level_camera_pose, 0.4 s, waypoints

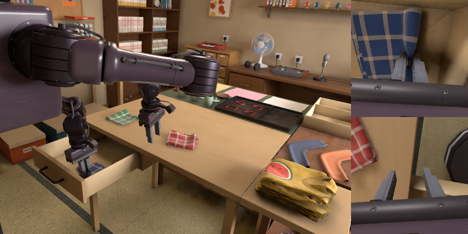R -54 460 880, 10 98 14, -44 17 -88, 45. L -321 632 857, 15 99 -4, -60 6 -80, 10. Base. Camera 1332, 2 39 92, 100 -6 0
R487615470510598514456517412045 L420658464515599496440506420010 B500500500

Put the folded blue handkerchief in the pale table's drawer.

R486615470510598514456517412045 L419658463513599494440503420005 B500499500
